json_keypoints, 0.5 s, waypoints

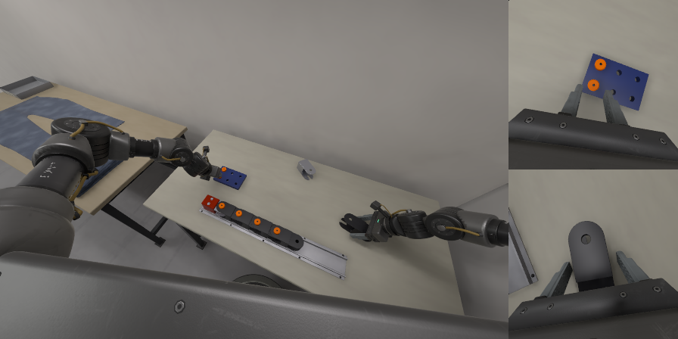R 426 -395 31, 23 38 -90, 86 -52 0, 82. L 600 259 71, 46 -9 -88, -19 -98 0, 39. Base. Camera 125 9 746, 61 7 -79, 12 -99 0
{"right": {"points": [397.9, -440.3, 138.2, 382.2, -368.2, 30.7, 469.3, -420.9, 30.8]}, "left": {"points": [544.7, 269.6, 177.0, 594.7, 230.5, 71.1, 605.8, 288.1, 71.2]}, "base": [0.0, 0.0, 0.000]}

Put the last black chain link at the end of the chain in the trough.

{"right": {"points": [398.0, -440.5, 138.4, 400.7, -379.5, 31.0, 451.1, -410.0, 31.1]}, "left": {"points": [544.5, 269.6, 177.2, 594.6, 230.5, 71.2, 605.6, 288.1, 71.4]}}
